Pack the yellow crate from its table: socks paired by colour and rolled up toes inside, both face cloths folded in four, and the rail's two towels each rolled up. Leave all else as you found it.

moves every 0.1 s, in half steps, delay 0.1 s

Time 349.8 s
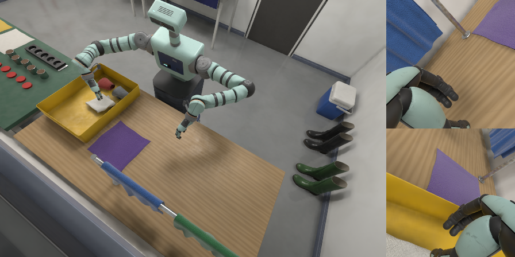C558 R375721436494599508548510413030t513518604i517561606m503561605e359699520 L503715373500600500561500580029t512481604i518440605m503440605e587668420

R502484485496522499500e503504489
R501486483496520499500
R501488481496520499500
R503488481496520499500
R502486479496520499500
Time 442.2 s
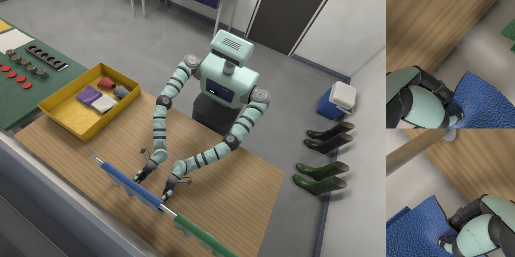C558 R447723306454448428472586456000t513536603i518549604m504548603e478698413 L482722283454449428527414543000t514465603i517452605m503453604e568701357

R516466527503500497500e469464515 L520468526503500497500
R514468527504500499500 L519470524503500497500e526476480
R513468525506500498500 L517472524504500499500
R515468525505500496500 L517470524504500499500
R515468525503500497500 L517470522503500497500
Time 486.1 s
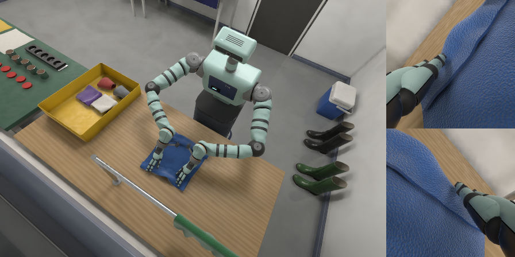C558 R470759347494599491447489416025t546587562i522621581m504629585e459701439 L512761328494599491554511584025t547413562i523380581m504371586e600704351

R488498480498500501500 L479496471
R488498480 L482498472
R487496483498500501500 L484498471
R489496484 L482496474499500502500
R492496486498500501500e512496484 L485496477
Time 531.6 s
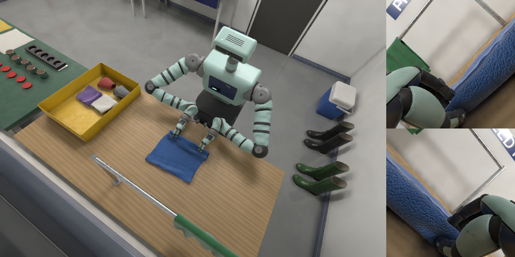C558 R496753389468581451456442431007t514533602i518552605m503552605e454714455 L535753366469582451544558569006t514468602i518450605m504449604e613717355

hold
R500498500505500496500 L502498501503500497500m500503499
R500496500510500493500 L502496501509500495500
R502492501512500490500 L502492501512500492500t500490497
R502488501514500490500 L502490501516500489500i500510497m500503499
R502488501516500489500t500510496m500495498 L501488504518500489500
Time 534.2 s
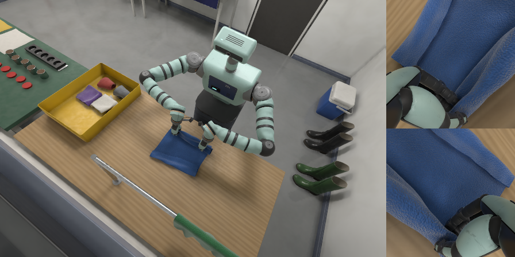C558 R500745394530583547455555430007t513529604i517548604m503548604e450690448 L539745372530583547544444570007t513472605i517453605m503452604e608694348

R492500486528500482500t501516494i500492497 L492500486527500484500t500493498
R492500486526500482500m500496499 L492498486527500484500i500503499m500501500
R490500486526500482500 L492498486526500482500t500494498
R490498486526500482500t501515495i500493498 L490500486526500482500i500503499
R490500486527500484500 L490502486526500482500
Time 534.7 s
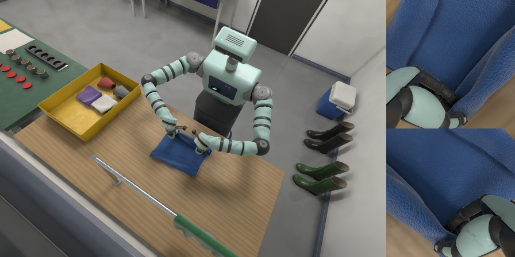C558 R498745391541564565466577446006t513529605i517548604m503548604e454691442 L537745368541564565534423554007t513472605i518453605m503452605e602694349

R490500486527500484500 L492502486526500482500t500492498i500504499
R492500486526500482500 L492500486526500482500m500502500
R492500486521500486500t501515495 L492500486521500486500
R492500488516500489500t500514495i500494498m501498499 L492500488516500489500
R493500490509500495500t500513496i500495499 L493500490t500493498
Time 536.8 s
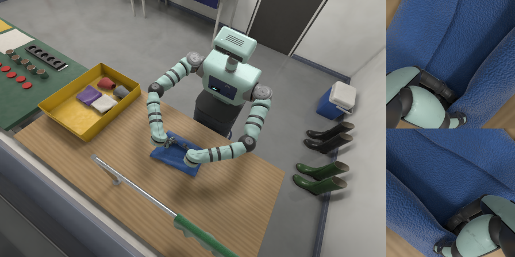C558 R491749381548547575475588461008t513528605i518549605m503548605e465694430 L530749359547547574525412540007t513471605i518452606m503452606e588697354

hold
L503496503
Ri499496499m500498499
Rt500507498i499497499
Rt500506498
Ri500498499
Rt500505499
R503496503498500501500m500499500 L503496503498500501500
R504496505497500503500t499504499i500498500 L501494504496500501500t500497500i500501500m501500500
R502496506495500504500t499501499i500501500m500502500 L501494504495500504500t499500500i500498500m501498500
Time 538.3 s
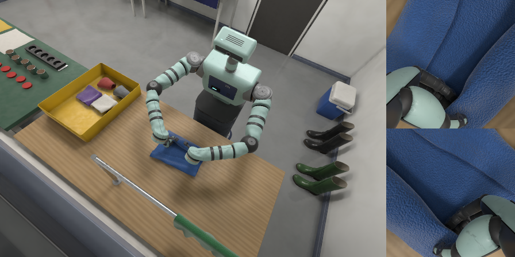C558 R491749381545555570470584454015t513525605i518553605m503553605e462693433 L530748358545554571529416546014t513474604i517447605m504447605e591696352

R500492500491500505500t500496500i500504501m500504501 L500494500491500505500t500504500i500496500m500496500
R497492497491500507500 L499492498491500507500
R496490495491500507500t500496500i500503500m500504500e498506501 L498490494491500507500t500504500i500496500m500496500
R495488491490500507500 L495488491490500507500t500504500m500497500
R493486490490500507500t500496500i500504500m500504500 L493486490490500507500t500505500i500496500m500495500
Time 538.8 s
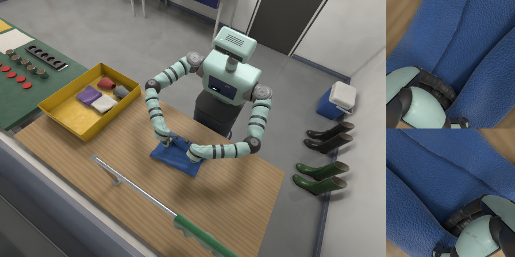C558 R490748379541563565466577447025t513521604i518558605m503559605e460692435 L529747357542563566533422553025t513479604i518442605m504442605e593695351

R491484490490500507500 L493484490490500507500m500497500
R494486493490500507500t500495500i500504500m500504500 L495484491488500508500t500504500i500496500m500496500
R498484494488500508500 L496484495488500508500t500503500
R501482498484500509500t500496500i500504500m500503500 L500484500486500510500t500504500i500496500m500496500
R503482503480500512500 L503484503481500514500
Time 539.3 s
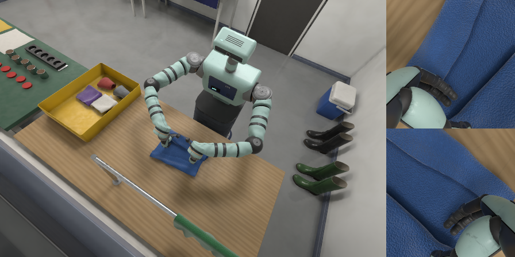C558 R488745376537572559461570440035t512516604i518563605m503563605e458691436 L527745354538571559538430560034t513484604i518437605m504437605e595693350

R504484507477500515500t500497500i500503500m500503500 L504482507477500515500t500504500i500497500m500497500
R505484509476500517500 L505482509475500515500
R505482511476500517500t500497500i500503500m500503500 L507482510476500517500t500503500i500497500m500497500
R508482512477500515500 L507482510476500517500
R510482512477500515500t500496500i500503500m500503500 L510484512477500515500t500503500i500497500m500497500
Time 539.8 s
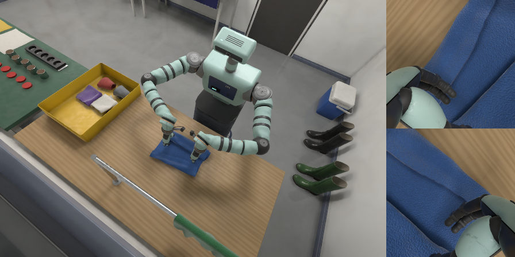C558 R489741377525589539452546425043t512512604i518567605m503567605e452687444 L528741355525588539547453575044t512489604i518433605m504432605e604691348

R510482514475500515500 L511484516477500515500
R511482518475500515500t501496500i500503500m500503500 L511482518475500515500t500503500i500497500m500497500
R512482520477500515500 L512480520475500515500e518502499
R514482521477500515500t500497500i500503500m500503500 L512482521477500515500t500503500i500497500m500497500
R514484521479500514500 L514484521481500514500
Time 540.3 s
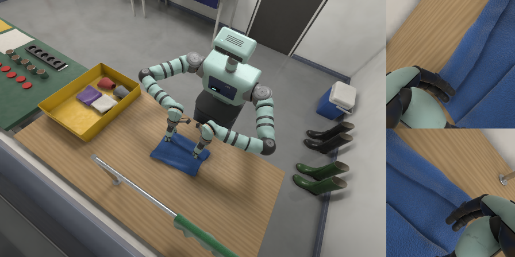C558 R491737381511598517447521417051t513507604i518571605m503571605e449685450 L530737359511598517552480583051t512492604i518429605m504429605e610690347

R511486518483500513500i500502500m500502500 L513486517484500511500t500503500i500498500m500498500
R510488514488500510500 L510488514486500508500
R507490510493500504500 L507492510491500507500
R504494507496500501500 L504494507497500503500
hold
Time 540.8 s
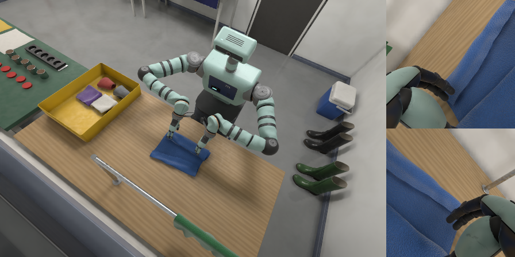C558 R493734384503600504446505416055t512506604i518573605m503573605e448684452 L532734362502600505554495584056t512495604i518427605m503427605e612689347

hold
hold
R503500503499500502500t500501500i500499500m500499500 L503500503498500501500t501499500i500501500m500501500
R506502507495500505500t500503500i500498500m500497500 L504502507495500504500t501497500i500503500m500503500
R507508509491500507500t500504500i500499500m501499500 L507508510491500505500m500501500
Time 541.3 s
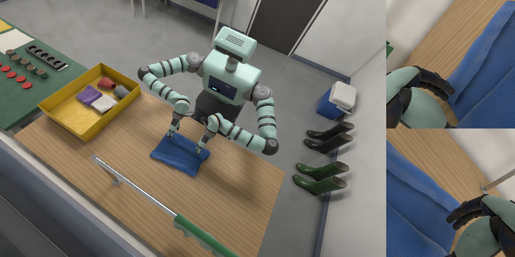C558 R493735385501600502446503416054t513506604i518573605m503572605e448685452 L533735362501600503554497584054t513494604i518428605m503428605e612689347

R507512510490500507500t500509500i500496500m501498500 L510512512489500505500t500492500i500505500m500503500
R507514509490500507500t500504500i500496500m500496500 L507514510490500507500t500496500m500504500
R507516509490500507500t500504500i500495500m500495500 L505516509490500507500t500497500m500502500
R504518507491500507500i500495500m500495500 L504520507490500507500t500492500i500506500m500504500
R504520505491500507500t500503500i500498500m500499500 L504522507491500505500t500497500i500503500m500504500
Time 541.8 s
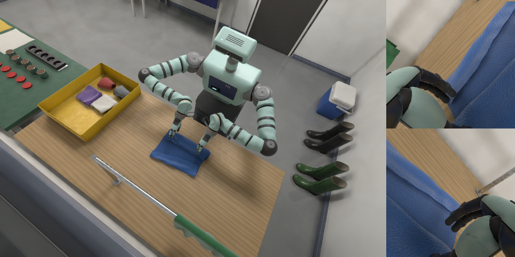C558 R494740386495600493446491416041t513513604i518567605m504567605e448689452 L534740364496600493553509584043t513488605i518434605m504431605e612694348

R503524503t501509499i500495499m500498499 L504522505495500504500t500496500i500503500m500502500
R502526501t500501500i500498500m500499500 L503526503t500501500i500499500m500502500
R501530502t500498500i500499500 L501530502498500501500
R501532502i500501500 L501532502i500499500
R503528503i500501500 L501528502
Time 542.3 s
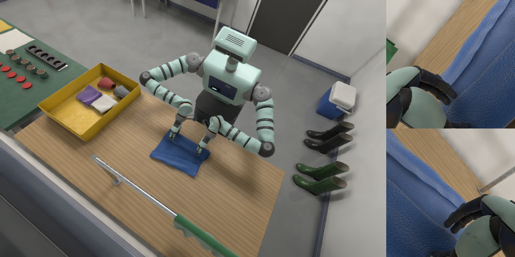C558 R495748386493599491447489416037t513515604i518564605m504565605e449696452 L534748364494599490553512584038t513486605i518435605m504435605e612701349

R503518503t500502500i500498500m500497500 L502520501t500498500i500503500m500503500
R503508503498500501500t500504500m500499500 L503508503498500501500t500496500m500501500
R504502505497500503500t501510499i500493499m500497499 L504500505499500502500t500489498i500506499m500503499
R504500505497500503500t501516497i500490498m500495499 L504498505497500503500t501483496i500510498m500505498
R504498505496500501500t501515497i500490498m500494499 L504500505t501484496i500510498m500506499
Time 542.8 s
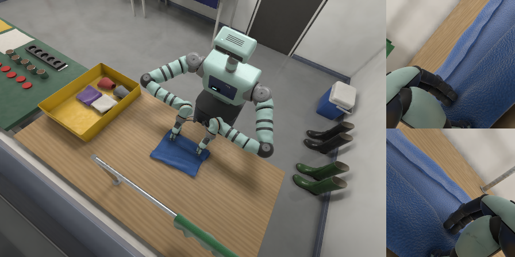C558 R495751387492599489447487416029t513520604i518560605m504563605e450698453 L534751365493599489553513584028t513479604i518440605m504438605e613703350

R504498505496500501500t501512497i500492498m500494499 L504500505496500501500m500506499
R504500505497500503500t500508498i500494499m500495499 L504498507497500503500t500493499i500505499m500505500
R504500507497500503500t500506498i499494499m500496499 L504498507497500503500t500494499i500505499m500505500
R506498507497500503500t500506499m500496500 L504498505497500503500i499506499
R505498505497500503500t500506499i500494499m500496500 L504500505496500501500t500493498i499507499m500505499
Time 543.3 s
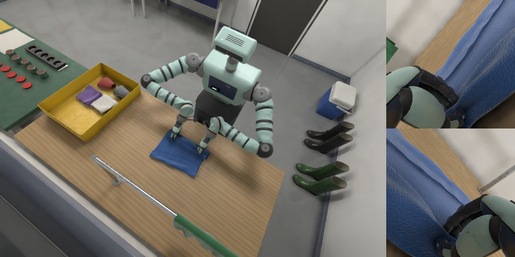C558 R496752388490598486447482417010t514532602i517552604m504555604e450700453 L535752366491598485553517583011t514469602i518447604m504443605e613705350

R504500505496500501500i500493499 L504500505496500501500m500505499
R504500507496500501500t501507498i500492498m500496499 L504500507497500503500t500492498i500507499m500506499
R504500507497500503500t501508498m500495499 L504500507497500503500i500507498
Ri500492498 Lm500506498
Lt501492497i500508497m500507498
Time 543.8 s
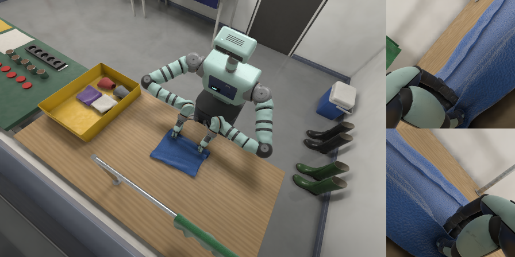C558 R496752389488598482447479418007t514533602i518552605m504553604e450702453 L536752367489598482553521583009t514467602i517448605m503444605e613706350

Rt500509497i499491497m500495499
Ri499490497
hold
Rm500495498
Rt501510496
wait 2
R499498502507500496500 L501492502503500497500
R499494504512500492500 L501486502509500493500
R499488502516500489500 L501482502516500491500
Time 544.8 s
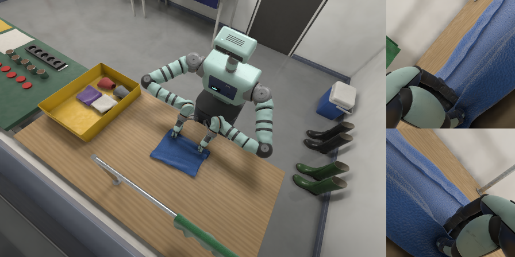C558 R496751389491599487447484417006t514533603i518551605m503552605e450700453 L536751367491599485553517583008t514467602i518449604m503445605e613705350

R501482502519500486500i500490497 L502478501520500488500t500491497
R501478502521500486500m501495499 L502476499519500486500e497462490
R500474500521500486500 L500476500521500486500
R500474500521500486500 L500476500521500488500m501506498
R500476500521500486500t500512496i499490496 L500476500521500488500
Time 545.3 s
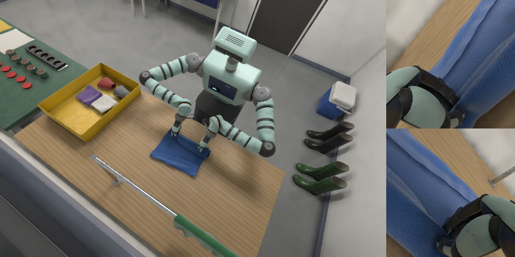C558 R496747390502600504446504416005t514532603i518549605m504550605e449694453 L536746368502600503554496584008t514468602i518449604m503446605e612698348

R502478499521500488500 L500476500521500486500
R500478500520500488500 L500478500519500486500
R500480500516500489500m500496498 L500482500516500489500
R501486502510500491500 L501486502510500493500i499507498
R502492501 L501490504505500496500
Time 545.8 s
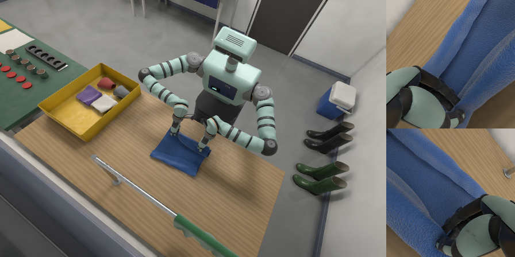C558 R497742390514597522448526419004t514532603i518549605m504549604e449687451 L536741368514597521552475582008t514468602i518449604m504446605e611691347

R502496501502500499500 L503496503502500499500
L502498501t500490497
R501496502 Lm500507498
Li500507498
Lt500489496i500508497
L500498500m500507497
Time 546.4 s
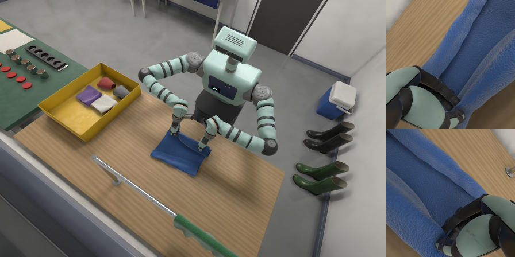C558 R497741390514596523448527419004t514532603i518549605m504549604e449687451 L536741368514597522552474581008t514468603i518450605m503446606e611690347

hold
hold
hold
R499498498505500496500 L499498498505500496500
R496496495512500492500 L496496495512500490500
R493496491518500489500 L493496491518500489500
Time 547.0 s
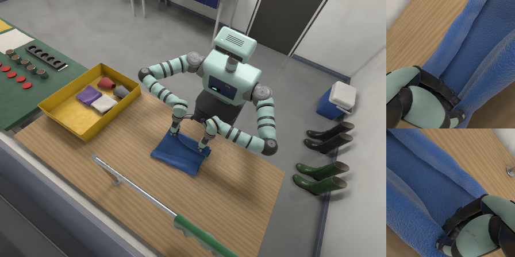C558 R497741389516595526449530420004t514532603i518549605m504549604e449686450 L536741367516596525551471581007t514468603i518450604m503446605e610690347

R493496490521500486500 L493496490523500487500
R492496488523500485500 L495496489525500485500
R492496488525500485500 L493498490524500483500
R492496488524500483500 L492498488524500483500
R492498488524500483500 L492498488524500483500
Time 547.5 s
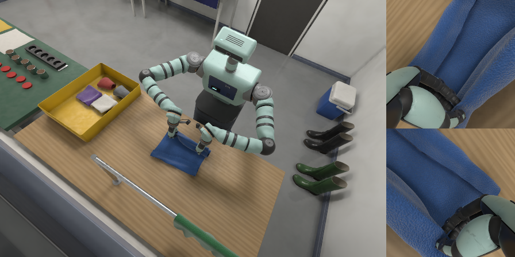C558 R495741387527586543453551428004t514532603i518548605m504549604e451686447 L534741365527586543546449573007t514468603i518450604m503446605e607689348

R493498490524500483500 L493498490525500485500
R495498489524500483500 L493498490525500485500
R493500490521500486500 L493500490523500485500
R493502490518500489500i499491497 L495502489518500489500
R493504490516500491500 L495504489516500489500
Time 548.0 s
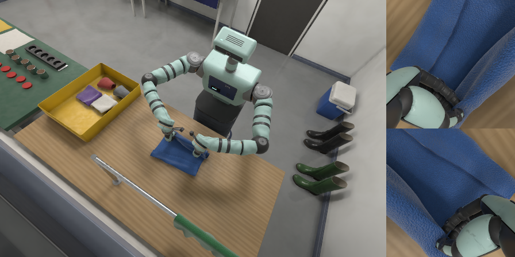C558 R493741383540567563464574443003t514532603i518548604m504549604e457687438 L532741362540566563536425556003t513466602i518451604m503449604e598689349

R493506490516500491500 L493506491516500489500
R493506491516500489500t501513495 L493506491516500489500
R493508491516500489500m500497499 L495508491516500489500i499507498m500504499
R493508491516500489500 L495510491516500489500
R495508491516500489500 L495510491514500490500
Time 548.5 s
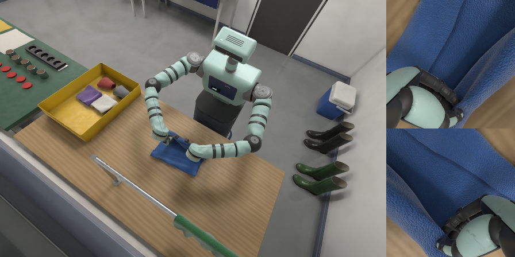C558 R491743380546551572472586457003t514532603i518548605m504548604e463689431 L530743359546551572528414543003t513466602i517452604m503450604e589691352

R496508493512500492500m500497499 L493508491512500492500t501490497m501504499
R496508495507500496500 L496506493509500495500i500507498
R496506495 L496506495500500500500t501489496
R497506497497500503500i499491497 L497504497494500502500i500508497m500505498
R499504496493500506500 L499504496493500504500
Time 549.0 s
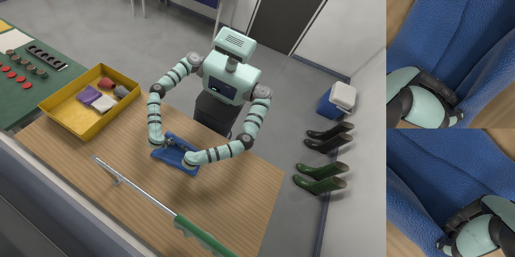C558 R489746378549543576477590464003t514532604i518548605m504548604e468692427 L529746356548544576524410537002t513466603i517452604m504451605e583693355

R497504497493500506500 L499506496493500504500
R497504497493500504500m500497499 L499506496495500504500
R498504499495500504500 L499504498495500504500
R500504500497500503500t501514495 L499502498495500504500
R500502500496500501500 L500500500
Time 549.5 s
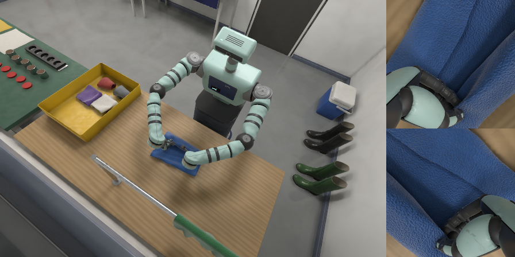C558 R488748376547549573473587459003t514532604i518547605m504548604e467692428 L528748355547549573526413541002t513466603i517452604m503451605e584694355

Rm500496499
Ri499490496 L502498501
hold
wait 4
L503496503
hold
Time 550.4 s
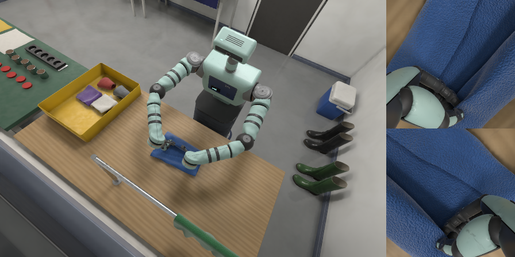C558 R488748376547550573473586458002t513532604i518548605m504547604e467693428 L528748354547550573527413542002t513466603i517452604m503451605e584694355

hold
hold
R503498503497500503500 L503498503497500503500
R504500505493500506500 L503500503491500507500
R504502505490500507500 L504502505488500508500
R504504505486500510500 L504502505486500510500
